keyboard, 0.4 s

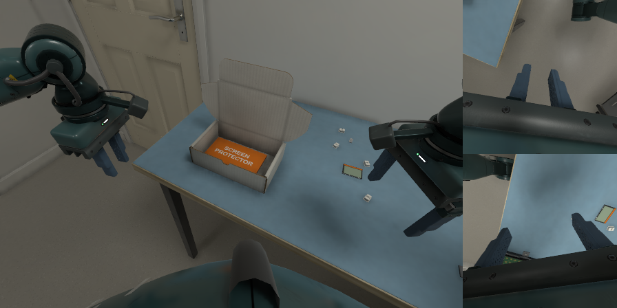R 271 312 195, 0 100 1, -10 -1 99, 94. L -228 321 285, -1 100 -1, -24 -1 -97, 28. Base. Head 4 46. Camera 460, 0 72 70, 100 0 0

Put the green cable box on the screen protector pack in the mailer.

B -2 -1 -11.2
